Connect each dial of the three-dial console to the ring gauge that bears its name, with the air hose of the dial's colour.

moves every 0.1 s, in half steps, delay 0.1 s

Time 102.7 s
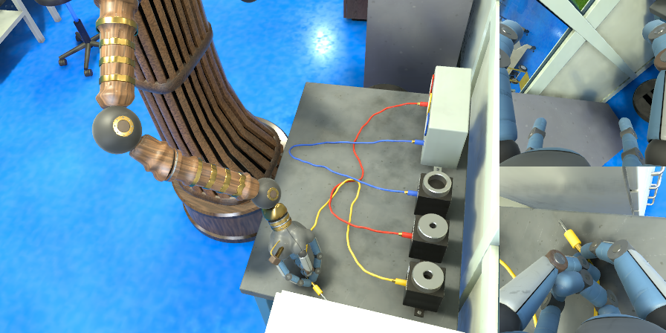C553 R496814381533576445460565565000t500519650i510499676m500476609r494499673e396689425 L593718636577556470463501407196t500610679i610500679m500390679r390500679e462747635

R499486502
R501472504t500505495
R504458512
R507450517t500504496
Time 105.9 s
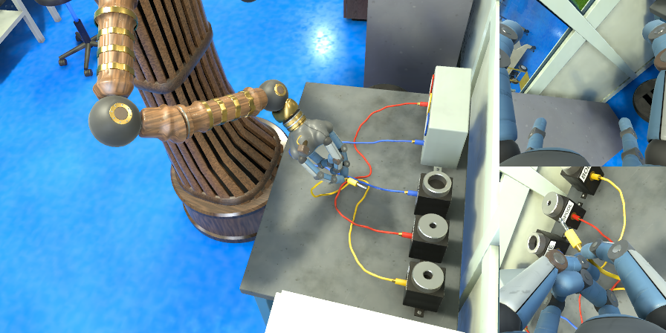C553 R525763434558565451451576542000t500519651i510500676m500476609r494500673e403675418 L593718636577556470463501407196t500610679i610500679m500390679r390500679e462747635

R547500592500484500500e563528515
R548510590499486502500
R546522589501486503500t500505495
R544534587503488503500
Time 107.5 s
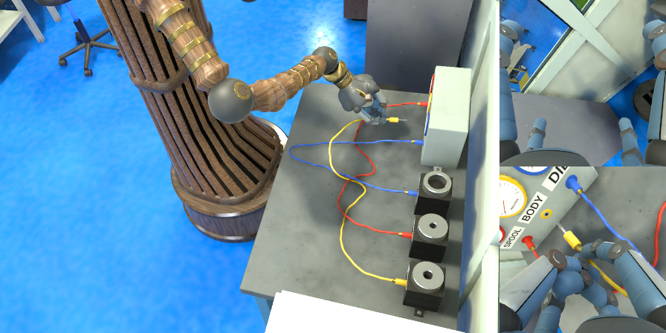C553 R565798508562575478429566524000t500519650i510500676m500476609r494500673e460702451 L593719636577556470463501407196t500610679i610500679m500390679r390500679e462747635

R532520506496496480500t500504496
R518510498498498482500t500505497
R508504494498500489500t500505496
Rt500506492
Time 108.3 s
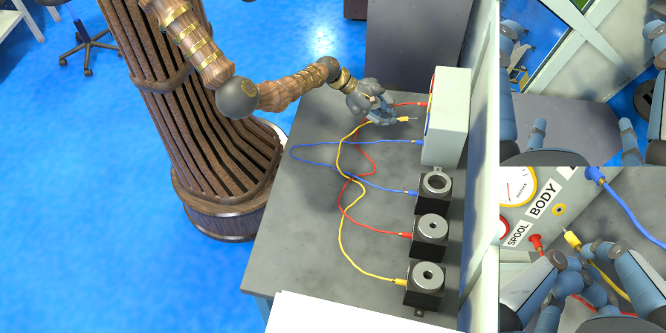C553 R574803511572565478438576520000t500519649i510500676m500476609r494500673e461708459 L593719636577556470463501407196t500610679i610500679m500390679r390500679e462747635

R497498497t500505495
Rt500505496
R499498497
Rt500504496
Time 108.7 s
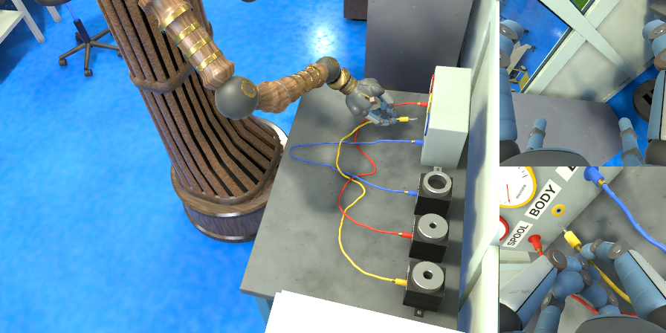C553 R573803511572565478438576520000t500519651i510500676m500476608r494500673e460708459 L593719636577556470463501407196t500610679i610500679m500390679r390500679e462747635

Rt500504496
hold
Rt500506493
R503498499499502502500t500506492
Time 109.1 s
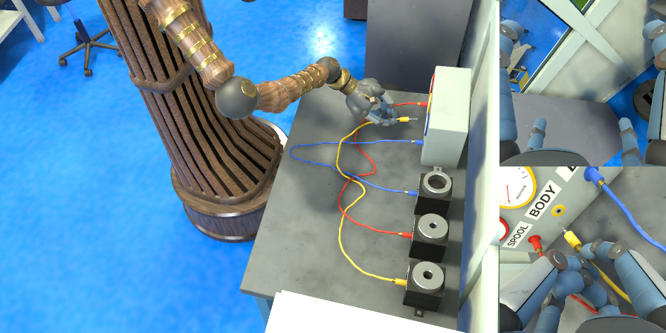C553 R574803510572565478438576519000t500518651i510500676m500476609r494500673e460708459 L593719636577556470463501407196t500610679i610500679m500390679r390500679e462747635

R509498499501506504500
R516498497504512508500
R523498495505516510500
R523498495503512510500t500505495
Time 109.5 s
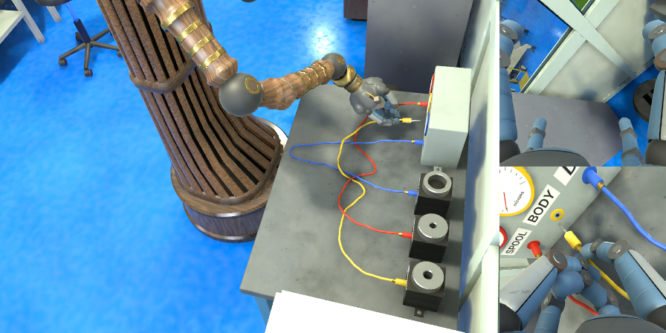C553 R576803510568569474436573525000t500519649i510500676m500476609r494500673e463708461 L593718636577556470463501407196t500610679i610500679m500390679r390500679e462747635

R519498494t500505496
R515496494
R512496496t500504496
R510498497t500504496
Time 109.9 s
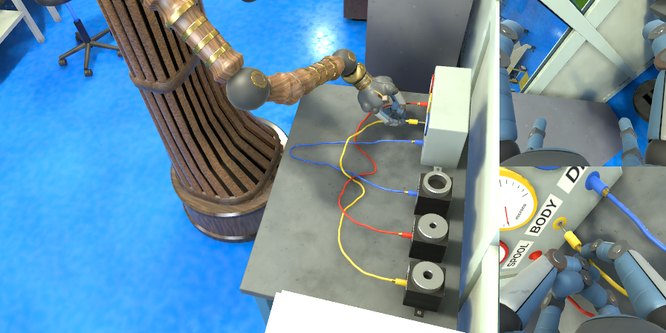C553 R581803508565571472435570528000t500519651i510500676m500476608r494500673e467707464 L593719636577556470463501407196t500610679i610500679m500390679r390500679e462747635

hold
R498498499t500506493
Rt500506492
hold
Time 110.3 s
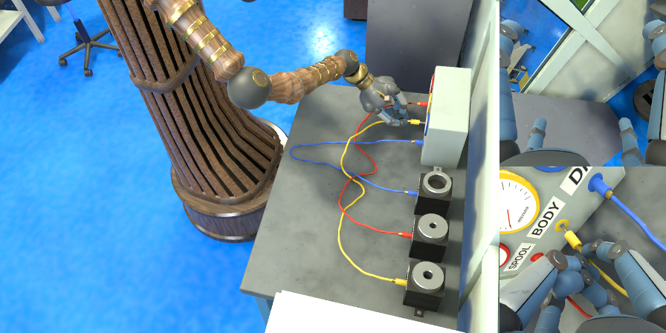C553 R582803508565571472435570528000t500519650i510500676m500476609r494500673e468707464 L593719636577556470463501407196t500610679i610500679m500390679r390500679e462747635

hold
hold
R501498498499498496500t500505495
R505500497496496492500t500505496
R508500494494492487500
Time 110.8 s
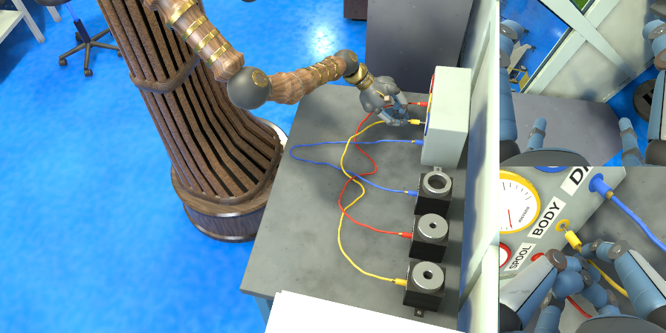C553 R582803508566570473435571527000t500519649i510500676m500476609r494500673e468707464 L593719636577556470463501407196t500610679i610500679m500390679r390500679e462747635

R513498494494488481500t500504496r516499488
R515496492496488482500t500504496
R516496491496492488500
R520494490496496492500t500505493
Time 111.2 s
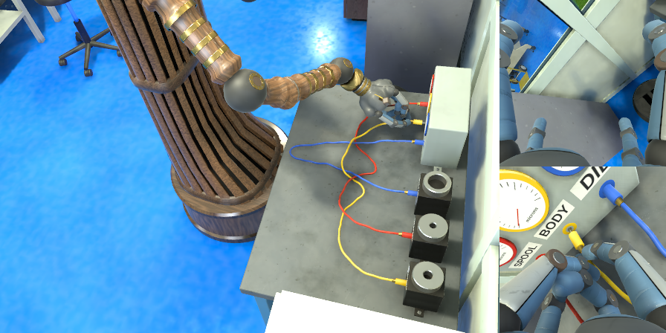C553 R585803508575561475442579520000t500519651i510502676m500476609r494502672e465708464 L593718636577556470463501407196t500610679i610500679m500390679r390500679e462747635

R525492489t500506492i483497489
R530492487
R534492486t500505494i483495489
R532492488
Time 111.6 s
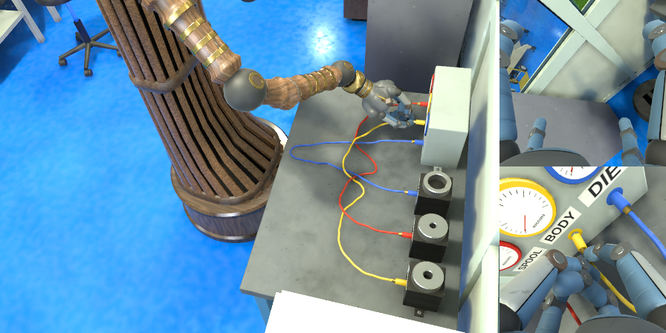C553 R588803506577559476443581518000t500519649i510506675m500476609r494505672e467708464 L592718636577556470463501407196t500610679i610500679m500390679r390500679e462747635

R532492488t500505495
R530494487t500505496
R527496488499498496500
hold
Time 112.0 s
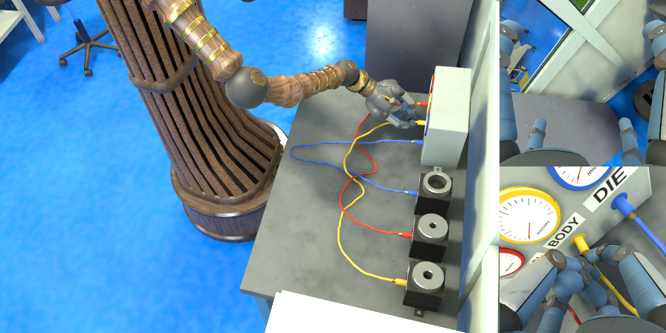C553 R590802506576560476443580518000t500519650i511511674m500476609r495510671e468707465 L592718636577556470463501407196t500610679i610500679m500390679r390500679e462747635

hold
R518500491
R508504494t500505493
R499506497t500505493
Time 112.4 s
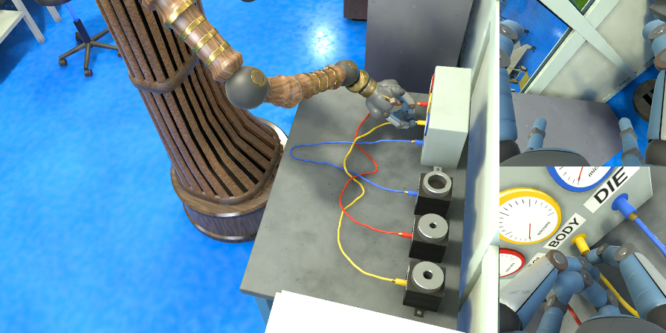C553 R590802506577560476443580517000t500519650i511511674m500476609r495509671e468707465 L592718636577556470463501407196t500610679i610500679m500390679r390500679e462747635

R492508499
R489506502
R486504504i482498489r516498489
R490502503t500505496i483499489r516499489
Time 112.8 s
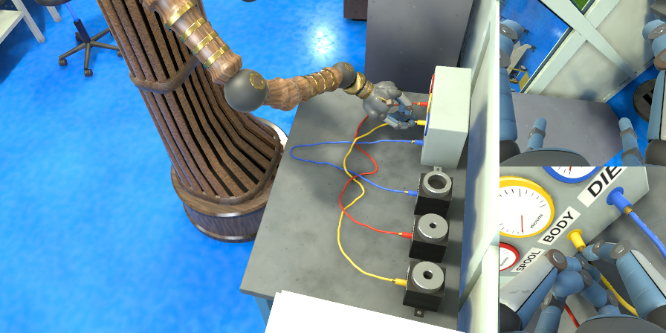C553 R588804506577559476444581517000t500519649i510503675m500476609r494501672e466709464 L593719636577556470463501407196t500610679i610500679m500390679r390500679e462747635

hold
Rt500505496
Rt500505496
Rt500504497i507500504r490501506
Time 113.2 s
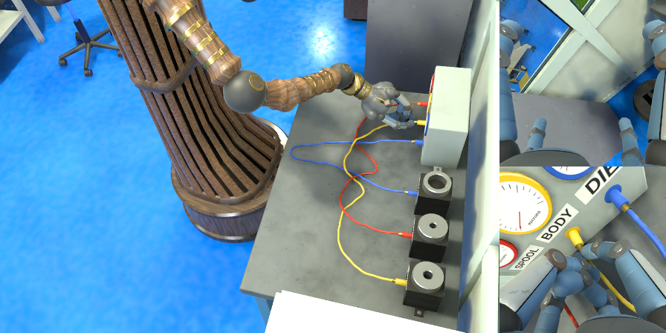C553 R587804507578558476444581517000t500519650i510500675m500476608r495499672e465709464 L593719636577556470463501407196t500610679i610500679m500390679r390500679e462747635

Rt500505496r488501507
Rt500505492
Rr493501503
R498500499
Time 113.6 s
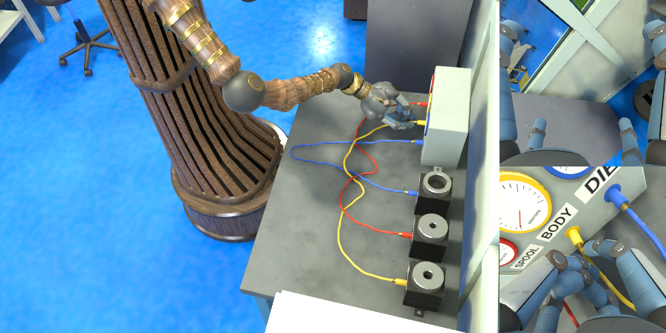C553 R586804507578558476444581517000t500519651i516500679m500476609r485500678e465709464 L593718636577556470463501407196t500610679i610500679m500390679r390500679e462747635

Rt500505494i501500500
Rt500505495
hold
Rt500505496
hold
Rt500504497
Rt500504497
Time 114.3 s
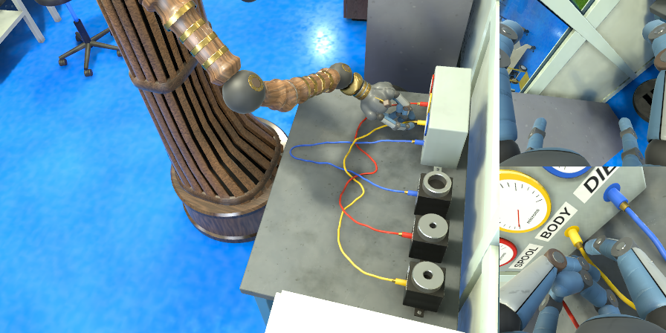C553 R586804507578558476444581517000t500519650i518500679m500476608r483500679e465710464 L593718636577556470463501407196t500610679i610500679m500390679r390500679e462747635

Rt500505496
R498496499t500505493
R491486501
R482474504t500505493
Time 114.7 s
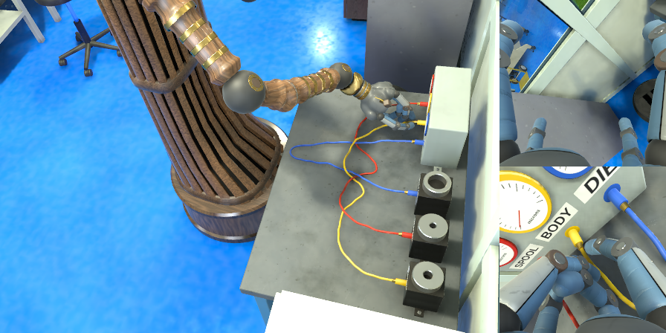C553 R586804507578558476444581517000t500519650i518500679m500476609r483500679e465709464 L593719636577556470463501407196t500610679i610500679m500390679r390500679e462747635

R472458507
R463446511501500503500
R449438514502500507500t500505495
R441434518503500510500t500505496
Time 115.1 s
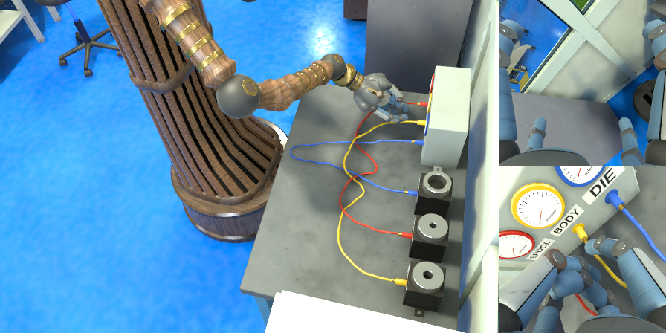C553 R579794509577560477443580518000t500519649i518500679m500476609r483500679e462707458 L593719636577556470463501407196t500610679i610500679m500390679r390500679e462747635

R439432519502500511500
R437434519502500513500t500505496
R439438517502502511500t500504496
R446444516503502510500
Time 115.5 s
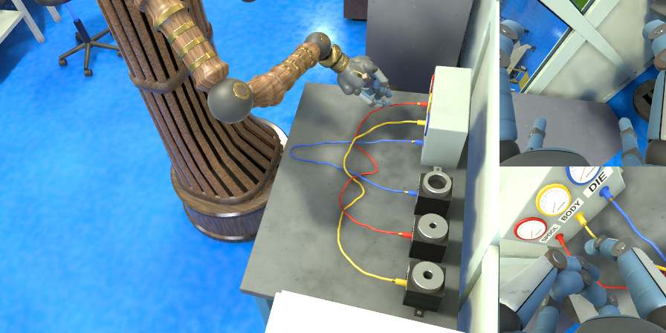C553 R565779513571566478436575519000t500519651i518500679m500476609r483500679e458700449 L593718636577556470463501407196t500610679i610500679m500390679r390500679e462747635

R462458512502500507500t500505493
R474474508500500506500t500506492
R486486504501500504500
Rt500505494
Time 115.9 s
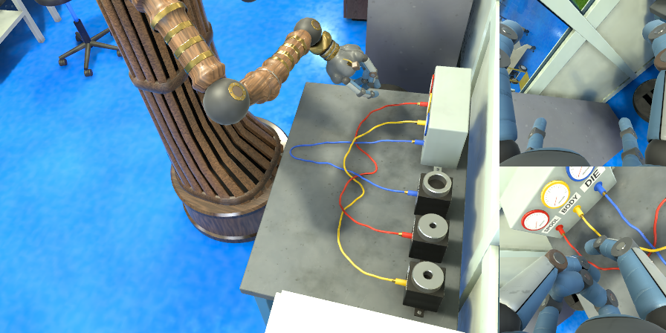C553 R558772516568570479433571520000t500519649i518500679m500476609r483500679e457697445 L593718636577556470463501407196t500610679i610500679m500390679r390500679e462747635

hold
Rt500505495
Rt500505496
hold
R497500501t500505496
Rt500504496
R497500501
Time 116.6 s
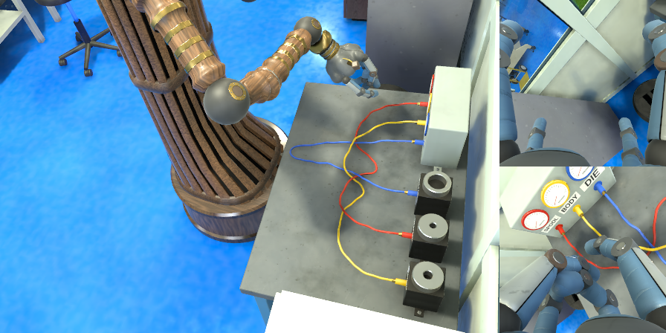C553 R558772516568571479432571521000t500519651i518500679m500476609r483500679e457696445 L593718636577556470463501407196t500610679i610500679m500390679r390500679e462747635

Rt500505492
Rt500506492
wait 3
Rt500505495
Rt500505496
hold
Rt500505496
Rt500504496
Rt500505495
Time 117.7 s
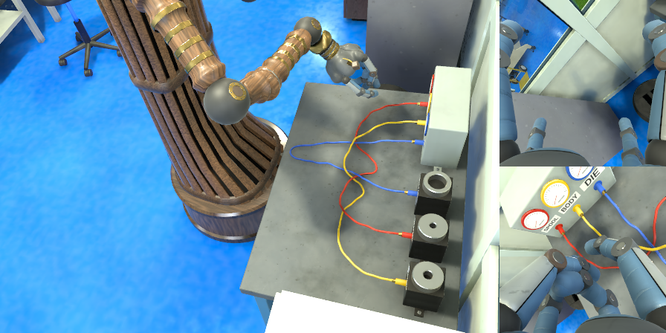C553 R558772516568571479432571521000t500519651i518500679m500476609r483500679e457697445 L593718636577556470463501407196t500610679i610500679m500390679r390500679e462747635

Rt500506492
hold
hold
Rt500505494
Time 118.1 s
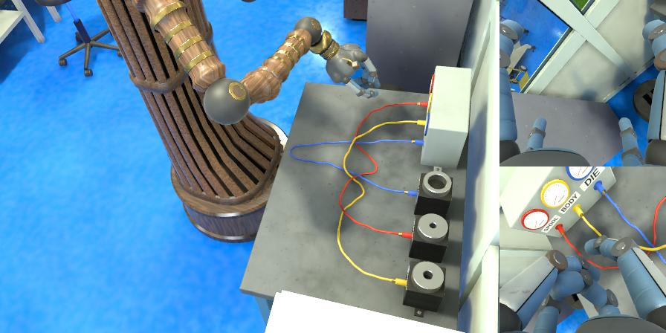C553 R558772516568571479432571521000t500519650i518500679m500476609r483500679e457697445 L593719636577556470463501407196t500610679i610500679m500390679r390500679e462747635

hold
Rt500505495
Rt500505496
hold
Rt500504496
Rt500504496
hold
Rt500506493
Rt500506492
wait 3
Rt500505495
hold
Rt500505496
Rt500504496
Rt500504497
Rt500505495
done
